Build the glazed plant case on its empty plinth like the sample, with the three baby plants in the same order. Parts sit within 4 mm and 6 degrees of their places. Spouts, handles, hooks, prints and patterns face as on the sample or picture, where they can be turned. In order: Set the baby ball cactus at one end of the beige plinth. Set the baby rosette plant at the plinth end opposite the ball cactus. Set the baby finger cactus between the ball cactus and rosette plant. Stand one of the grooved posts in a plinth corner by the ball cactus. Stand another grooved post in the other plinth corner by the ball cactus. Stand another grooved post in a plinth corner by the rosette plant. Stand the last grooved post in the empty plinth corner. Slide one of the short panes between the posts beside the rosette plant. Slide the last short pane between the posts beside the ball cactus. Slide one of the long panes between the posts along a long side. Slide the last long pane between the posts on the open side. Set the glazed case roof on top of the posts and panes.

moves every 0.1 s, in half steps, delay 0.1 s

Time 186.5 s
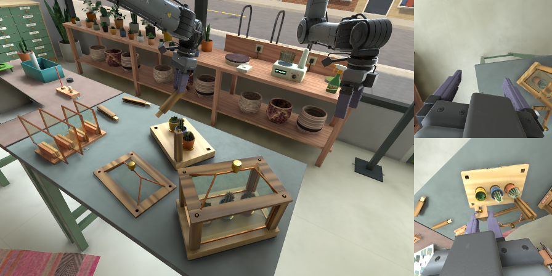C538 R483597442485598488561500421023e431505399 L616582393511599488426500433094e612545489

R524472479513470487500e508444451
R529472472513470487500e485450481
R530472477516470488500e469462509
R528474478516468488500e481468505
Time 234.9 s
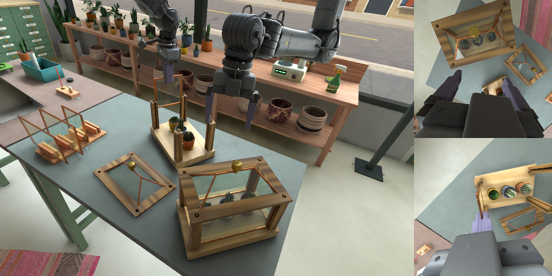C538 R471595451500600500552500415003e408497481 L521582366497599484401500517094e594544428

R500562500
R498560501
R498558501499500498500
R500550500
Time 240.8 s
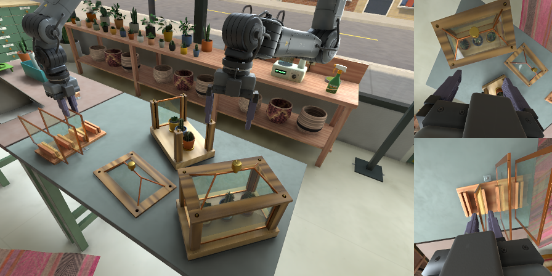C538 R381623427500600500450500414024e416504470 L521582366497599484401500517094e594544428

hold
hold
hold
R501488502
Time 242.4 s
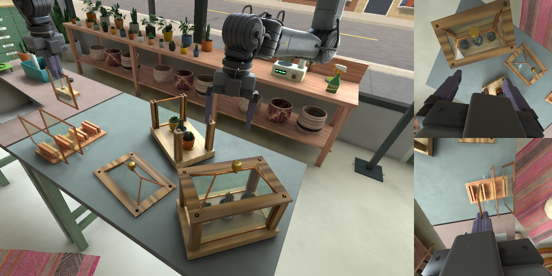C538 R381585426500600500450500414003e401482488 L521582366497599484401500517094e594544429

hold
hold
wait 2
B500500503
B500500513
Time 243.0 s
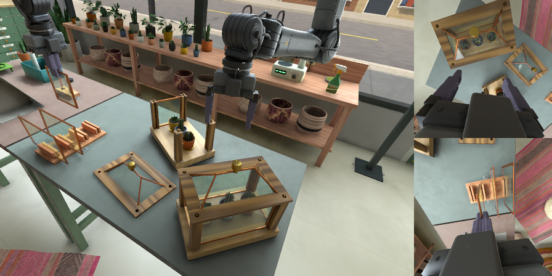C538 R381585426500600500450500413003e401481488 L521582366497599484401500517094e594544428

B500500527
B500500541
B500500553
B500500562
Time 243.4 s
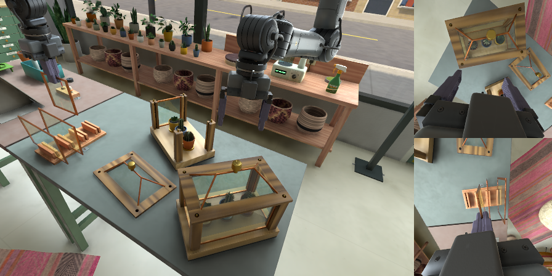C538 R386585411500600500458500409003e400481478 L532582365499599484400500508094e597544433

B500500569
B500500572
B500500572
B500500569
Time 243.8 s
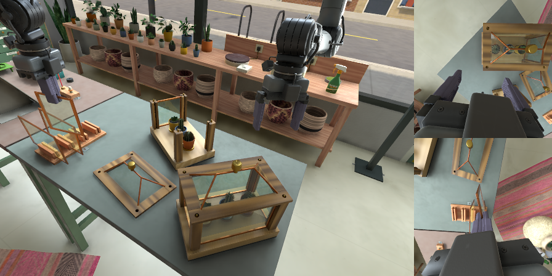C538 R401585384500600500476500403003e403481449 L553582365502599484401500489094e605544445

B500500563
B500500554
B500500543
B500500531
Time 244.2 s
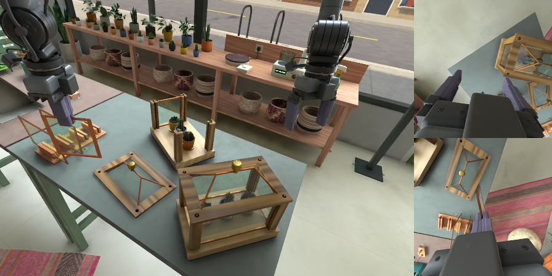C538 R424585357500600500497500400003e412481423 L576582370505599484405500468094e610544458

B500500516
hold
hold
hold
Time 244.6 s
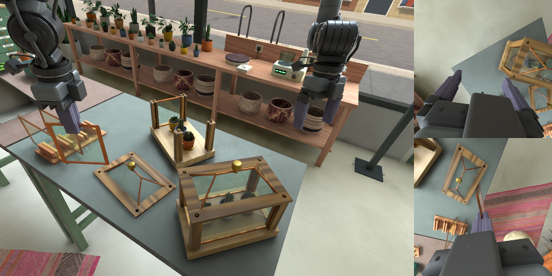C538 R429585352500600500501500400003e415481415 L581582372506599485407500464094e611544463

hold
R511492507500498500500
R523484517500494500500
R539482531500492500500
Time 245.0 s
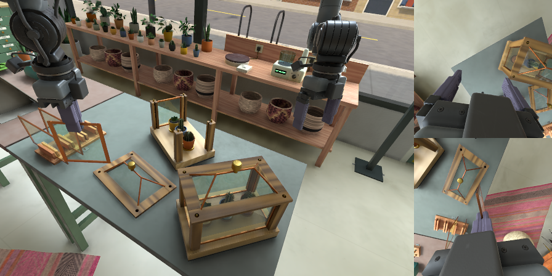C538 R430584353500600500502500400003e414481416 L581582371506599485407500464094e611544462

R555482541500488500500
R570482552500484500500
R580484557502482499500
R581488559502482499500
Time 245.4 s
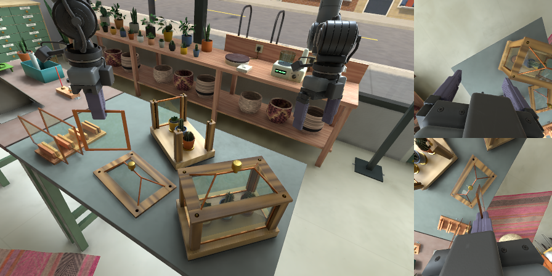C538 R444579363500600499512499401003e411479420 L581582371506599485407500464094e611544462

R579492560500482500500
R582494560500482500500
R583496562502482499500e512506486
R582496560502482499500
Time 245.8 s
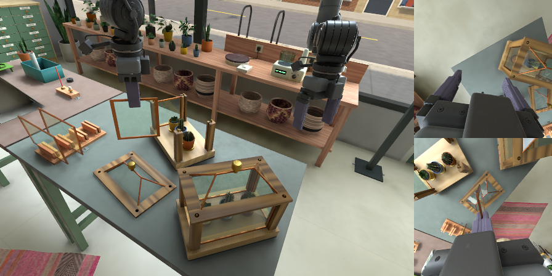C538 R462578376500600499526499403003e411481421 L581582372506599485407500464094e611544462

R582496560502482499500
R583500562500482500500e530510467
R582502560500482500500e537500456
R581502559500482500500e550496446
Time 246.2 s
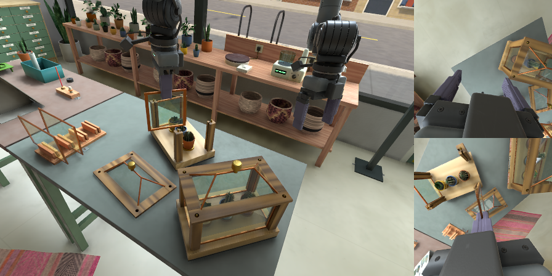C538 R478577388500600499538500407003e416483415 L581582372506599485407500464094e611544462

R580506557502484499500e558504447
R568512548502486499500e559504452
R549518538500488500500e549504462
R531516524500492500500e532510480
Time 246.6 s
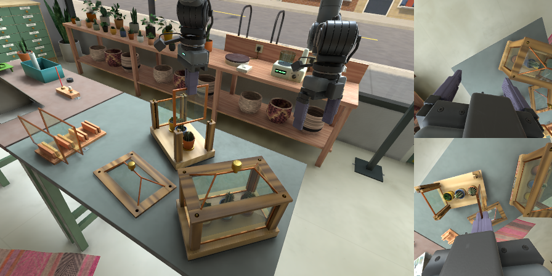C538 R497579400500600500550500413003e427483404 L581582372506599485407500464094e611544462

R519510515
R509504505
hold
R499500498
